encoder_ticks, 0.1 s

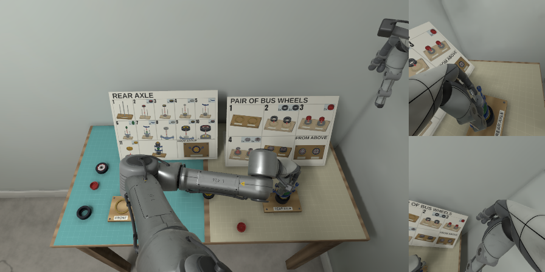R joints 106 35 -57 84 -108 100 -113, 605 47 553, 0 0 -100, 100 0 0, 104, tips 9 -10 133, 25 112 135, 7 113 135, -11 113 131. L joints 36 54 -63 126 33 -54 63, 531 107 120, -13 -26 -96, -91 40 2, 14, tips 16 -30 122, 18 -73 123, 7 -47 72, -11 -45 65. Torso joints 832. Base. Camera 80 224 908, 55 25 -80, 40 -92 -1
3250,2448,1404,3000,818,3188,763,104,9,-10,133,25,112,135,7,113,135,-11,113,131,2457,2661,1333,3477,2421,1434,2768,14,16,-30,122,18,-73,123,7,-47,72,-11,-45,65,832,0,0,2048

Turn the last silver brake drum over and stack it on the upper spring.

3250,2448,1404,3000,818,3188,763,104,9,-10,133,25,112,135,7,113,135,-11,113,131,2457,2661,1333,3476,2422,1434,2768,18,15,-26,122,17,-76,123,7,-47,72,-11,-45,65,832,0,0,2048
